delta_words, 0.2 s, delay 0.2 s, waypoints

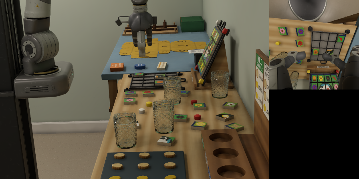R 11 406 1816, 0 100 5, 4 -5 100, 48, tips 0 -37 158, 30 122 159, 0 35 160, -30 122 159. Base. Camera 563, -2 30 96, 100 6 0

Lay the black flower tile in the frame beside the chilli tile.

R right 17 up 12 near 101 tipaway 0 open 1t500499500i500503497m500500501r500503497 B500500500
